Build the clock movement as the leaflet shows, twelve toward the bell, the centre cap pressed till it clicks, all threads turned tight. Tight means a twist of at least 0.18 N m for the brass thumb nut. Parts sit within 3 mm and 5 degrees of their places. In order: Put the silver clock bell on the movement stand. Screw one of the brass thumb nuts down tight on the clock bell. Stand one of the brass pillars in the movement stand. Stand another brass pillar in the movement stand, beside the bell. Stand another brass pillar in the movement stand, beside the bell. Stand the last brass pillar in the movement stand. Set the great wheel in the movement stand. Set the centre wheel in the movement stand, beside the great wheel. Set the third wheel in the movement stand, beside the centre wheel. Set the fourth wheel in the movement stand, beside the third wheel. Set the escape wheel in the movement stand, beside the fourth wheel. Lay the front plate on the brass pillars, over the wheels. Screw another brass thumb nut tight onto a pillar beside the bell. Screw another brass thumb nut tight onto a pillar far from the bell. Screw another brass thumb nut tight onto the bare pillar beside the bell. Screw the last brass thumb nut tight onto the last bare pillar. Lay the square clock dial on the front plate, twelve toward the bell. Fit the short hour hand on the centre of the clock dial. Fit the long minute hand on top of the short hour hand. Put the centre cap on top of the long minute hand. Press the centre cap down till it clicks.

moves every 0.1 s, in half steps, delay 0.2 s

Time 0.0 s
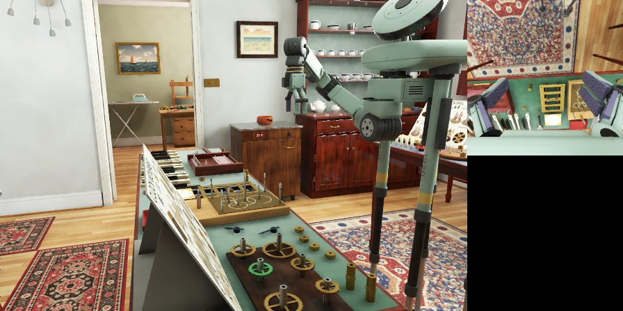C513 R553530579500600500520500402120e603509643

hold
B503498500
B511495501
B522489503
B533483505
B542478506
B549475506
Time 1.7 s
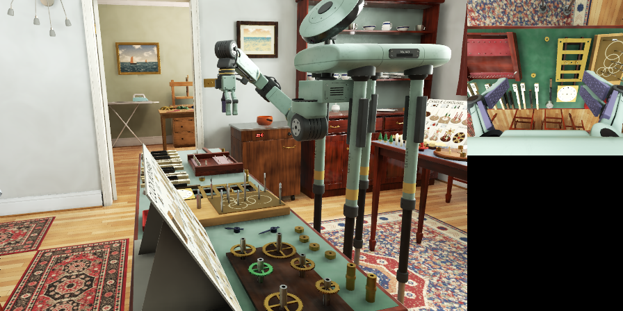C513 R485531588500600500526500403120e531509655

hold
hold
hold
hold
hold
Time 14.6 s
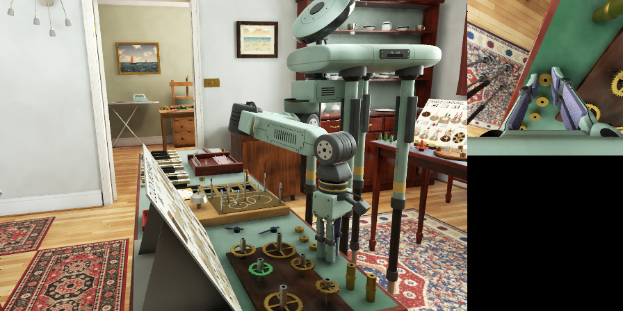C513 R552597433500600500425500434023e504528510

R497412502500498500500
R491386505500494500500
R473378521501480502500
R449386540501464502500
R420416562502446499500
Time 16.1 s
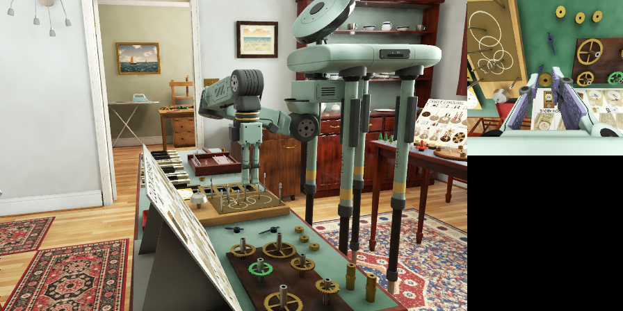C513 R499562474500600499540499409023e474520562

R390512585501424502500e492504596
R401520576501432502500e495514580
R420534562500444500500
R450544537501464502500
R475544517501482502500
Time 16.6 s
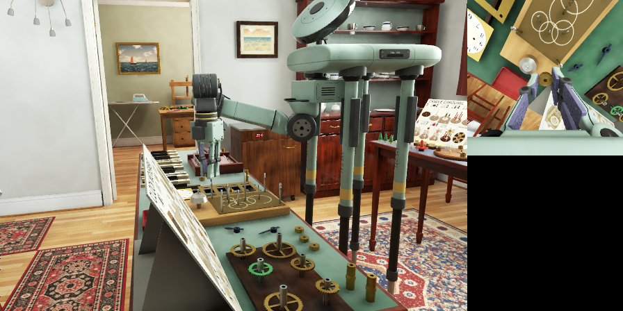C513 R472565495500600500587499451023e472523585

R493530504501492502500
hold
hold
R500498500
R500500500
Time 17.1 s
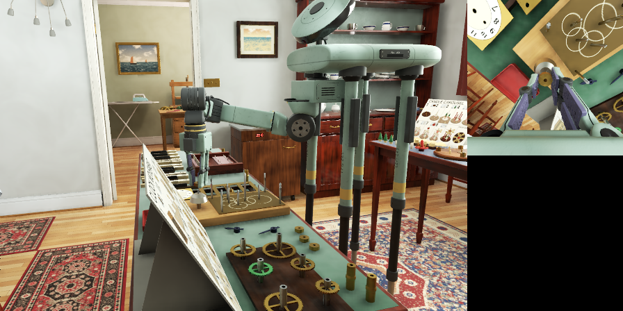C513 R467572498500600500593500463023e471527587

R500506500
R500512500
R500514500
R500514500
hold
hold
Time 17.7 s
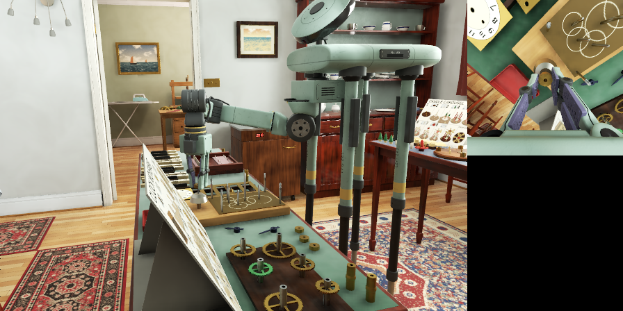C513 R467575498500600500593500463023e471528587

R500500500
hold
R500502500
R500510500
R500518500500508500500
R500516500500548500500
R500506500500590500500
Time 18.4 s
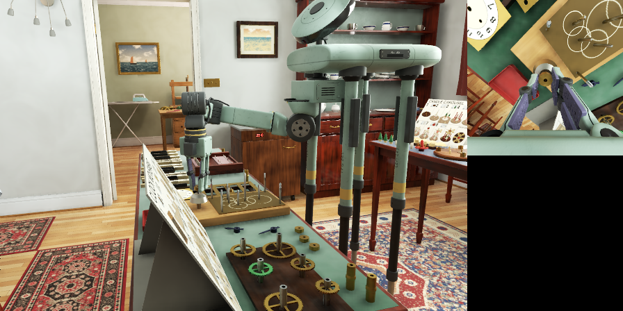C513 R467577498500600500593500462023e471529588

R500504500500614500500
R500504500500616500500
R500504500500620500500
R500504500500620500500
R499504498500620500500
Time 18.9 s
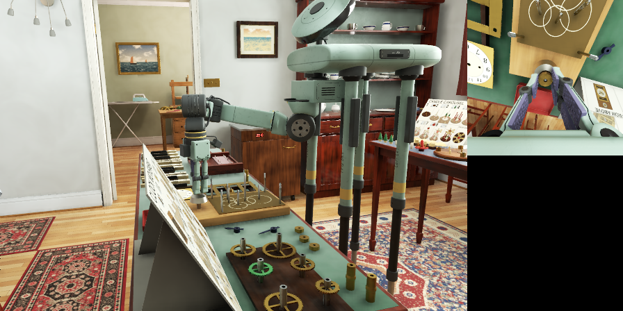C513 R467577498500600500534500406023e472525588

R499504498500620500500
R499504498500620500500
R499504498500620500500
R499504498500620500500
R499504498500620500500
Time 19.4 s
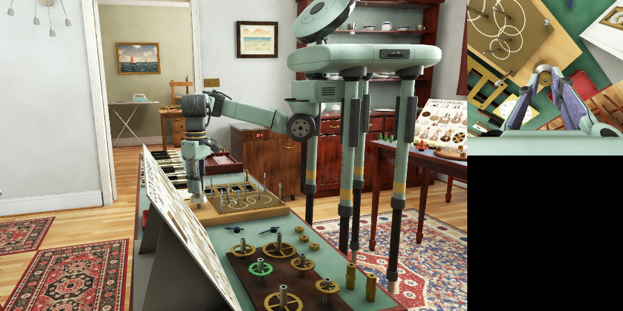C513 R467577498500600500435500424023e473519588

R497504499500618500500
R497504499500620500500e503492501
R497504499500620500500e498506501
R497504499500620500500
R497504499501620502500e499502498
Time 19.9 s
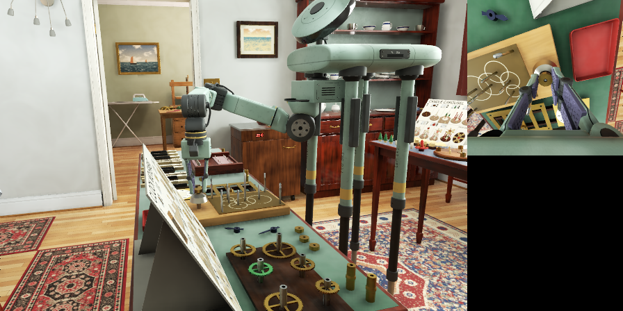C513 R467578498500600500402500519023e475515588

R497504499501618502500e497506499
R497504499500622500500
R498504501500622500500e500500500
R498504501500620500500e499504503
R498504501500616500500e500500500
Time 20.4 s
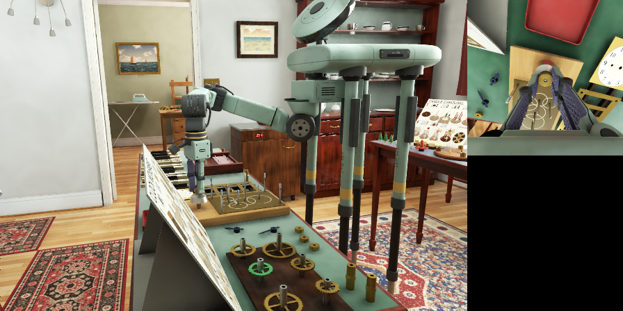C513 R467578498500600500470500595023e475514588

R498504501500620500500e498506501
R498504501500620500500
R498504501500620500500
R498504501500610500500e508476498
R498504501500572500500
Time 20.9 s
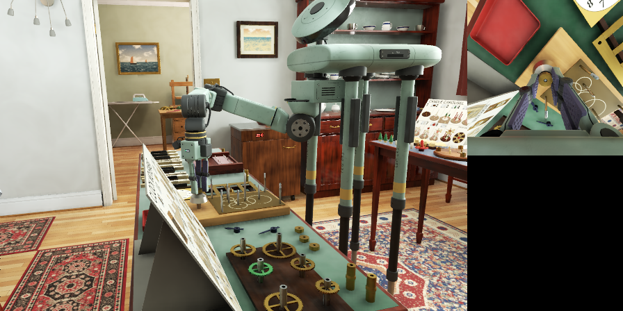C513 R467578498500600500568500574023e475512588

R498504501500528500500
R500502500500506500500
hold
hold
R500504500500500500510
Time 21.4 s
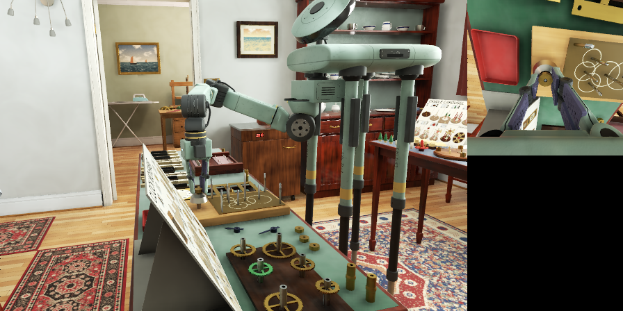C513 R467578498500600500592500539023e476510588

hold
hold
R500500500
R500498500500492500500
R500498500500450500500
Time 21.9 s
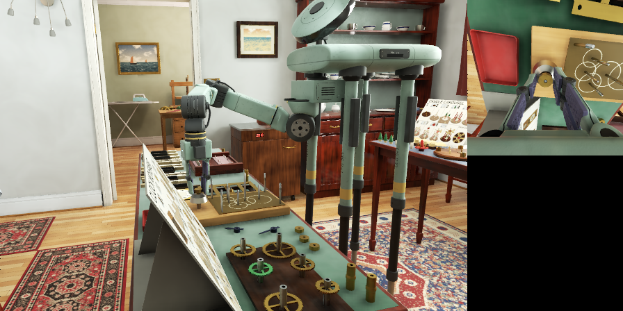C513 R467578498500600500592500539033e476511588

R500500500500404500500
R500502500500382500500
R500500500500374500500
R500500500501374502500
R500500500501374502500
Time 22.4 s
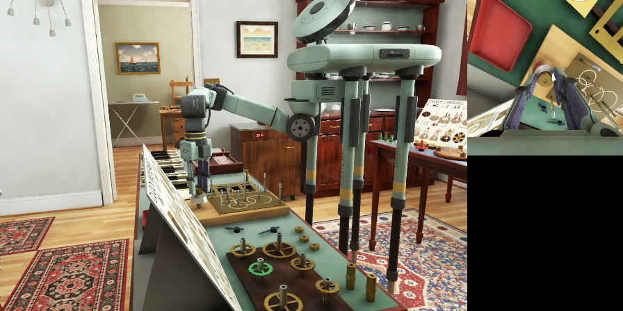C513 R467578498500600500548500588033e474516588

R500500500500376500500e491534501
R500500500500378500500
R500500500500378500500
R500500500500374500500
R500502500500376500500
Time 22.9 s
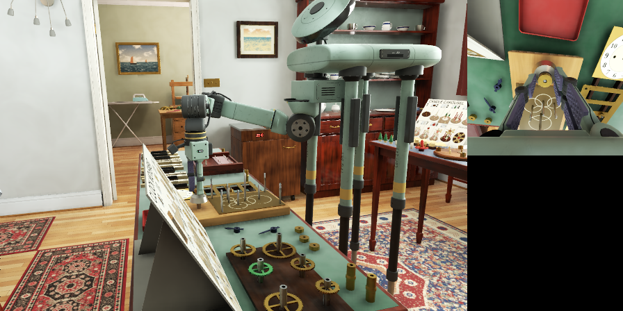C513 R467578498500600500441500581033e472524588

R500502500500376500500
R500500500500374500500
R500498500500376500500
R500500500500374500500
R500502500500376500500
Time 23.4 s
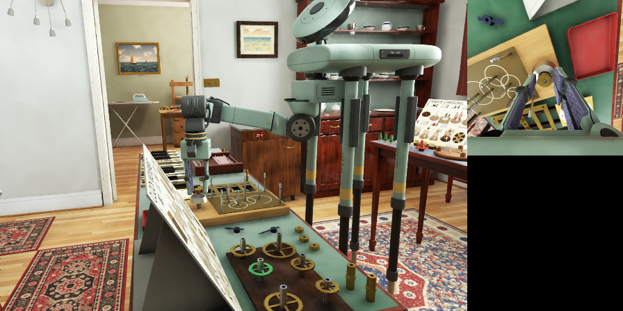C513 R467578498500600500402500482033e471529588

R500500500500374500500
R500500500500374500500e501494502
R500500500500376500500
R500500500500378500500
R500500500500374500500
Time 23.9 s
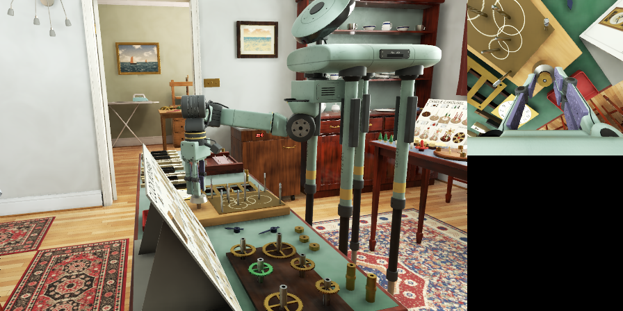C513 R467578498500600500473500404033e471530588

R500500500500384500477
R500500500500426500500
R500500500498470501500
hold
R500500500500500500500
